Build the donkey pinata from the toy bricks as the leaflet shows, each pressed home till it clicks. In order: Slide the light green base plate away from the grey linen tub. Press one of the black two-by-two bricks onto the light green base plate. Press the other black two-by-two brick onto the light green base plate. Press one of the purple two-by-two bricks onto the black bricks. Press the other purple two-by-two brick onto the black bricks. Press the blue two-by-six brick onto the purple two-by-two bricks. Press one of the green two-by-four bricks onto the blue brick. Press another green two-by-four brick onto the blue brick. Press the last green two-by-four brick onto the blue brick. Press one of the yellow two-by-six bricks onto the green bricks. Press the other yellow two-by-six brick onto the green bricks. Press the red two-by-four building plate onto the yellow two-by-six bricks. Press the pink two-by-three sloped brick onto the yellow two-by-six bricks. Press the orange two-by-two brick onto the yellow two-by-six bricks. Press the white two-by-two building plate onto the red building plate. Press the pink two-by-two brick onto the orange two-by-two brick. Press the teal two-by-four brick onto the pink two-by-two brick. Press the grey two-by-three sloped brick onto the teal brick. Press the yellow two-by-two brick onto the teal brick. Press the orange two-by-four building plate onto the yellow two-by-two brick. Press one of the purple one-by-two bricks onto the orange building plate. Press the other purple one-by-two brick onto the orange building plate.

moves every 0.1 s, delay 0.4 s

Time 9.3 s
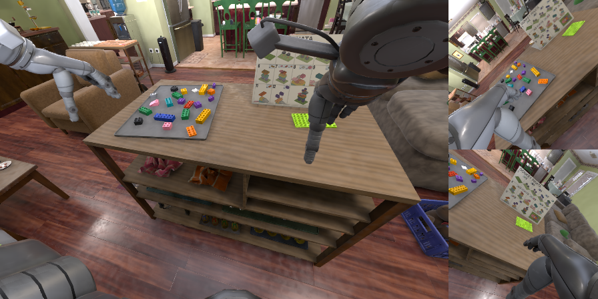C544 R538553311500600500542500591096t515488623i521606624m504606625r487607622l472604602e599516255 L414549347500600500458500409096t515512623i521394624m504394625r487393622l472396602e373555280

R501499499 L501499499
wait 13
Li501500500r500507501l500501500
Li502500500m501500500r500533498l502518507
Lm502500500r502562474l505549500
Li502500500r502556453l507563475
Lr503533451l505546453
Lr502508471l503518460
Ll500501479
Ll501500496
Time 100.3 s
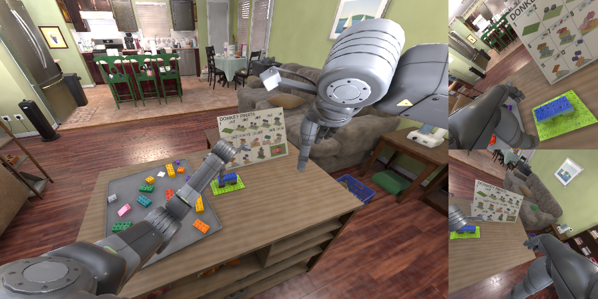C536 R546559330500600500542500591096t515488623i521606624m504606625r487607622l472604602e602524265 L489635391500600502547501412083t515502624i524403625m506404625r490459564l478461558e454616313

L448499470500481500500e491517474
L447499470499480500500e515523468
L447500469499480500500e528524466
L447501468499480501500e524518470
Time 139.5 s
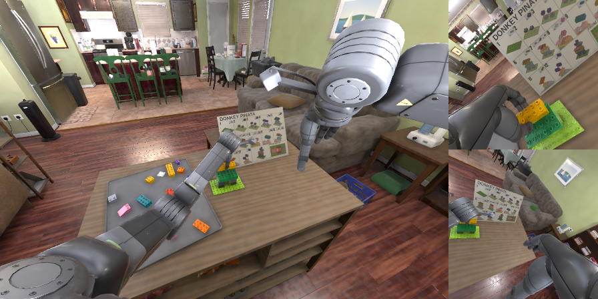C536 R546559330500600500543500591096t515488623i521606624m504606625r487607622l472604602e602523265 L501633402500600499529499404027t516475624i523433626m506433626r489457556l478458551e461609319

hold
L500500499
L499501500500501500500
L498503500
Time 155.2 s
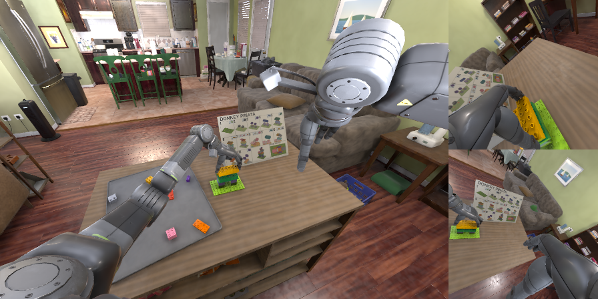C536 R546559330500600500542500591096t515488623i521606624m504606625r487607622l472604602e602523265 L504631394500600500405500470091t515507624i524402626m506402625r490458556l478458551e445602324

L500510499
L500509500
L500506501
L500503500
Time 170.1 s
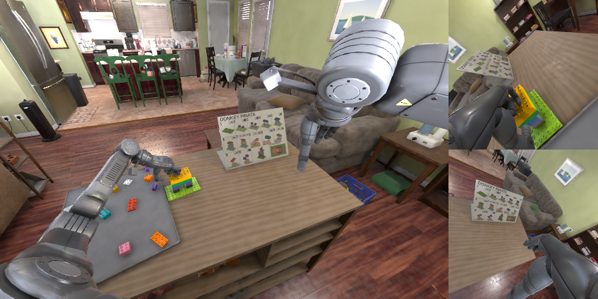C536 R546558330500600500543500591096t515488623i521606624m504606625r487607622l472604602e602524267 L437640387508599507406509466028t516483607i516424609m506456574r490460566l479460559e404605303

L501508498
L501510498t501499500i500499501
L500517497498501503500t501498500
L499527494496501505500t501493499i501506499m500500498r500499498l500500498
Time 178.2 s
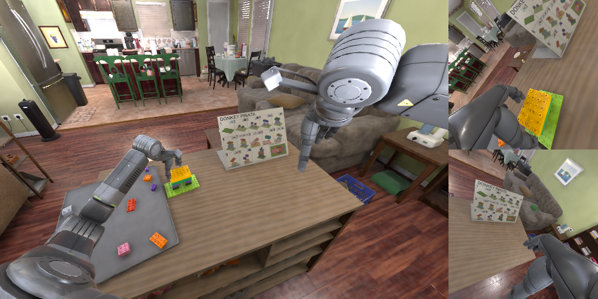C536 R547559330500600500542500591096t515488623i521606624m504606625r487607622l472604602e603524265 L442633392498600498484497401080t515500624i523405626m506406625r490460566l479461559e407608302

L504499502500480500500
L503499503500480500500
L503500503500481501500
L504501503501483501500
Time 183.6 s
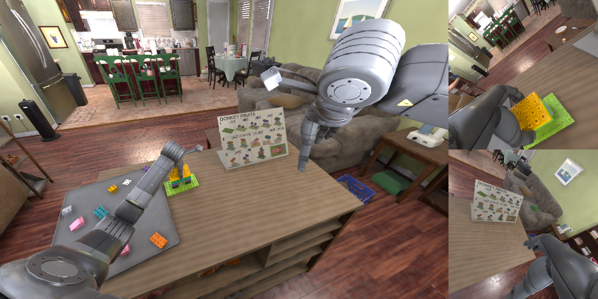C536 R547559330500600500542500591096t515488623i521606624m504606625r487607622l472604602e603524265 L445641397500600501545501411059t515490624i523416625m507416625r490457556l478458551e423615306

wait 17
L503495499
L509490499
L519486499
L531487497500501500500
L540491495500502500500
L545496494500503500500
L545498495500503500500
L545499496500503500500
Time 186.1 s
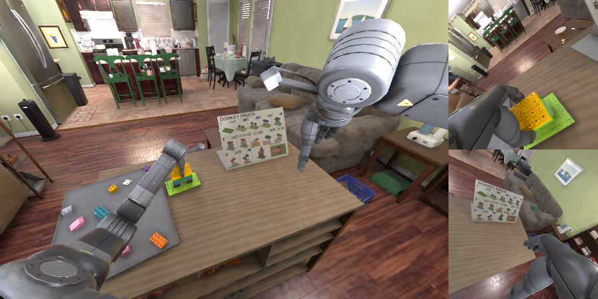C536 R547559330500600500542500591096t515488623i521606624m504606625r487607622l472604602e603524265 L449638397500600501545501411059t515490624i523416625m507416625r490457556l478458551e425615307

L544500497500503500500
L545500499500503500500e526497508
L545501500500504500500
L545501502500503500500
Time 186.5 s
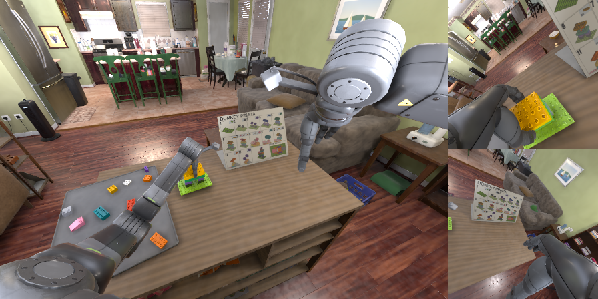C536 R547559330500600500543500591096t515488623i521606624m504606625r487607622l472604602e603524265 L465637396500600500542501409059t515490624i523416625m507416625r490457556l478458551e434616310

L545501503500503499500
L544501504500503499500
L539501504501503500500
L531501502
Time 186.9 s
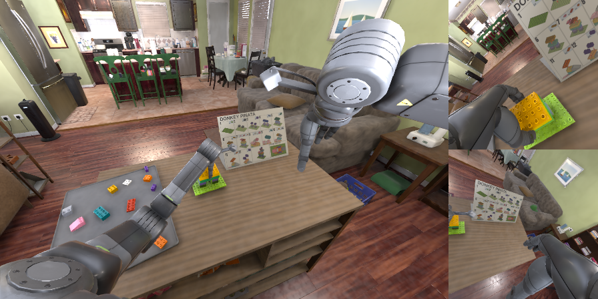C536 R546559330500600500543500591096t515488623i521606624m504606625r487607622l472604602e602524265 L482637396499600500538500408059t515490624i523416625m507416625r490457556l478458551e445615314

L520499501500501500500
L509498500
hold
hold
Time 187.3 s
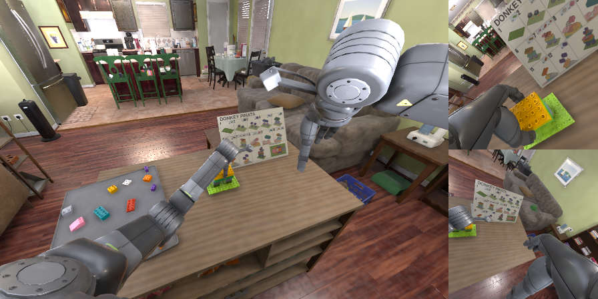C536 R546559330500600500543500591096t515488623i521606624m504606625r487607622l472604602e602524265 L499639398500600500534500406059t515490624i523416625m507416625r490457556l478458551e457612316

hold
hold
hold
hold
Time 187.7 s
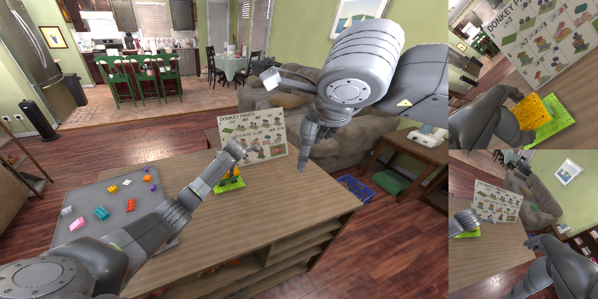C536 R546559330500600500542500591096t515488623i521606624m504606625r487607622l472604602e602523265 L504639398500600500533500406059t515490624i523416625m507416625r490457556l478458551e461611317

hold
hold
hold
hold
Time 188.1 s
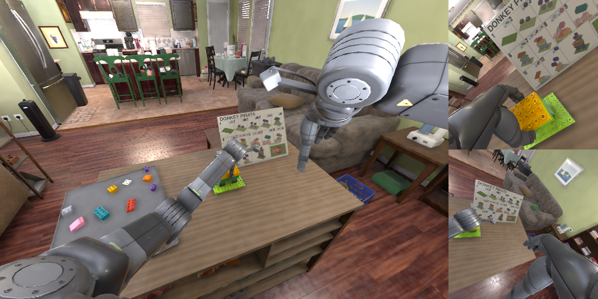C536 R546559330500600500542500591096t515488623i521606624m504606625r487607622l472604602e602523265 L504639398500600500533500406059t515490624i523416625m507416625r490457556l478458551e461611317

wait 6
Lt502479497
hold
hold
hold
Lt501479498
hold
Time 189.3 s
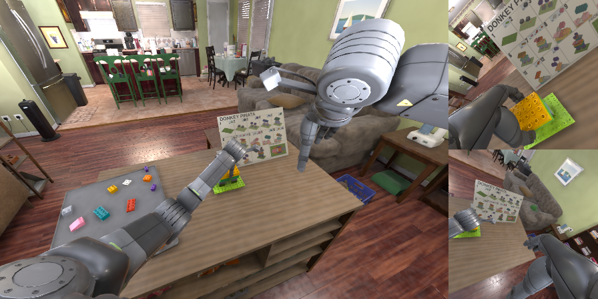C536 R546559330500600500542500591096t515488623i521606624m504606625r487607622l472604602e602524265 L504639398500600500533500406059t515490624i523416625m507416625r490457556l478458551e461611317

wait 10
Lt500479497
hold
hold
hold
hold
hold
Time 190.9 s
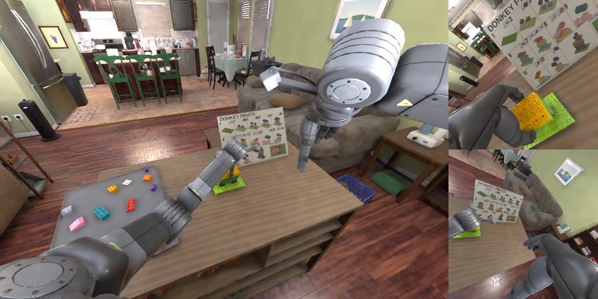C536 R546559330500600500542500591096t515488623i521606624m504606625r487607622l472604602e602524265 L504639398500600500533500406059t516490624i523416625m507416625r490457556l478458551e461611317

hold
hold
Lt502479497
hold
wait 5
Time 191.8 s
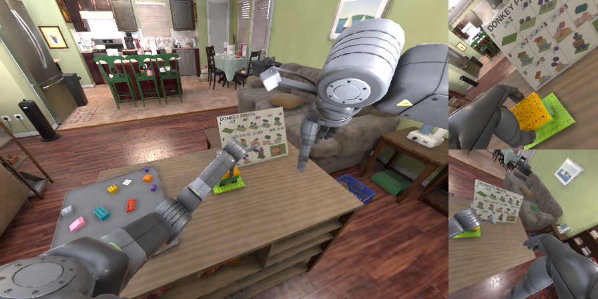C536 R546559330500600500542500591096t515488623i521606624m504606625r487607622l472604602e602524265 L504639398500600500533500406059t515490624i523416625m507416625r490457556l478458551e461611317

hold
hold
hold
hold
hold
hold
Lt501479497
hold
hold
hold
Lt501479498
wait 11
Lt500479497
hold
hold
hold
Lt501479497
hold
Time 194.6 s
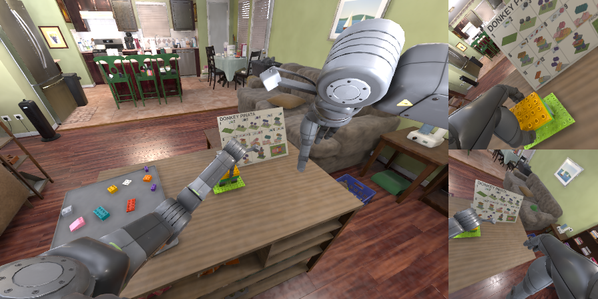C536 R546559330500600500542500591096t515488623i521606624m504606625r487607622l472604602e602524265 L504639398500600500533500406059t515490624i523416625m507416625r490457556l478458551e461611317

hold
Lt502479497
hold
Lt502479498
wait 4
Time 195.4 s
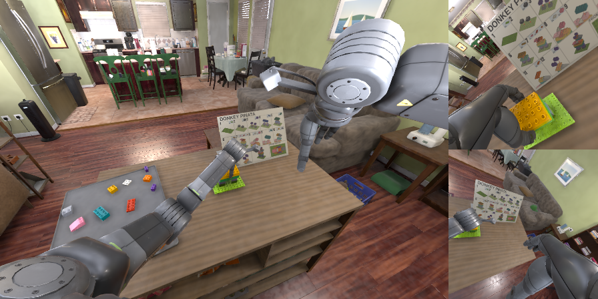C536 R546559330500600500542500591096t515488623i521606624m504606625r487607622l472604602e602524265 L504639398500600500533500406059t515490624i523416625m507416625r490457556l478458551e461611317

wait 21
L500500499
L500502499
L500503499
L500503498
hold
L500500498
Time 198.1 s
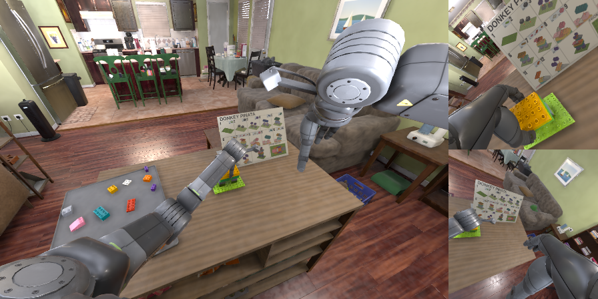C536 R546559330500600500542500591096t515488623i521606624m504606625r487607622l472604602e602524265 L504640398500600500533500406059t515490624i523416625m507416625r490457556l478458551e461611317

hold
hold
hold
hold
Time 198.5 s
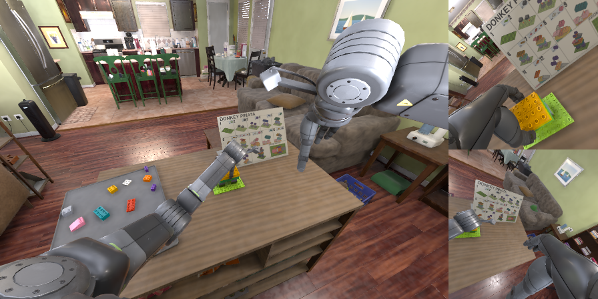C536 R546559330500600500542500591096t515488623i521606624m504606625r487607622l472604602e602524265 L504641398500600500533500406059t515490624i523416625m507416625r490457556l478458551e461612317

L499500499
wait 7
Lt501487499i500506500m499506499
L499499499t500498500i500501500m500501500
Lt500501500i500499500m500499500
L500498499t500501500i500498500m500499500
L500497499t500501500i500498500m500498500
L500495499t500502500i500497500m500497500
L500491499t500507500i500493500m500493500r500502502l500501502
L500488499i500494500r500501504l500501503
L500485499t500504500r500503504l501502506
L500483499r500501506l500501504
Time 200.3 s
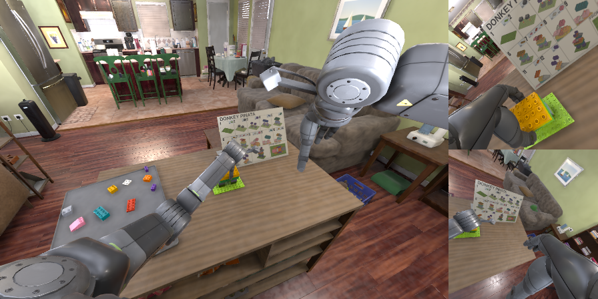C536 R546559330500600500542500591096t515488623i521606624m504606625r487607622l472604602e602524265 L503641398500600500533500406064t515493624i524414625m506414625r490457556l478458551e461612317

L500483499r500501503
L501486499r500500502l500500502
Lr500500502
L501496499
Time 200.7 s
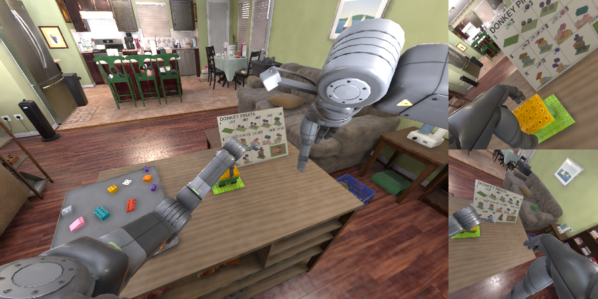C536 R546559330500600500542500591096t515488623i521606624m504606625r487607622l472604602e602524265 L503636398500600500533500406076t515499624i524408625m506408625r490459560l478460555e461611317

Lr500500502l500500501
Lr500500502l500500501
hold
hold
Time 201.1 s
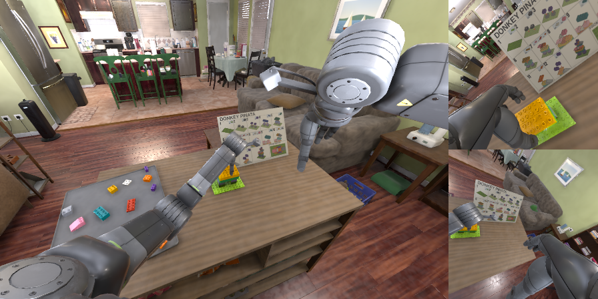C536 R546559330500600500542500591096t515488623i521606624m504606625r487607622l472604602e602524265 L503632398500600500534500406076t515499624i524408625m506408625r490460563l478460558e461609319

hold
L500498499l501501501
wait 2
L498491498
L493486497
L480486493501498500500
L466493488500497500500
L454502485500496500500e463513490
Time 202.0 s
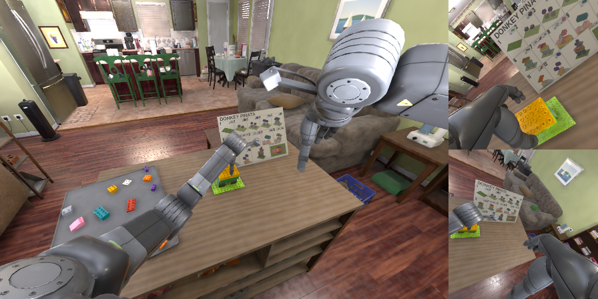C536 R546559330500600500542500591096t515488623i521606624m504606625r487607622l472604602e602524265 L503632398500600500533500406076t515499624i524408625m506408625r490460566l479461560e462609319

L450508484500495500500
L448513484500495500500
L449515483500495500500
L448515483500495500500
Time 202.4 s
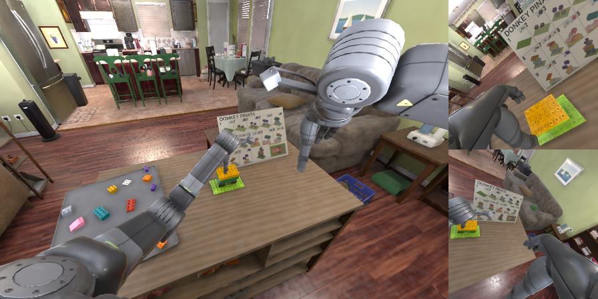C536 R546559330500600500542500591096t515488623i521606624m504606625r487607622l472604602e602524265 L494628395500600500536500407076t515499624i524408625m506408625r490460566l479461560e456611318

L449515483500495500500
L449514484500495500500
L449515484500495500500
L449515484500495500500
